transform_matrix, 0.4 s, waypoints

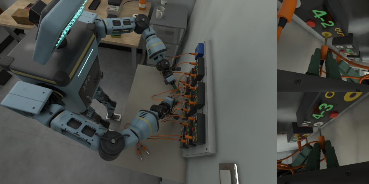R 612 37 90, 54 65 -54, 0 -64 -77, 13. L 618 126 84, 65 -58 -49, -1 -65 76, 13. Base. Camera 449 -366 896, -10 46 -88, 98 22 0
right matrix: 0.843 -0.003 0.538 0.612 -0.414 -0.642 0.646 0.037 0.344 -0.767 -0.542 0.090; gripper: 0.013
left matrix: 0.761 -0.015 0.649 0.618 0.485 -0.652 -0.583 0.126 0.432 0.758 -0.489 0.084; gripper: 0.013
base: 0.000 0.000 0.000

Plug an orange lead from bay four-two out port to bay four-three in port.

right matrix: 0.843 -0.004 0.538 0.635 -0.414 -0.643 0.644 0.037 0.344 -0.766 -0.543 0.089; gripper: 0.000
left matrix: 0.761 -0.014 0.649 0.642 0.486 -0.652 -0.583 0.126 0.431 0.758 -0.489 0.085; gripper: 0.000
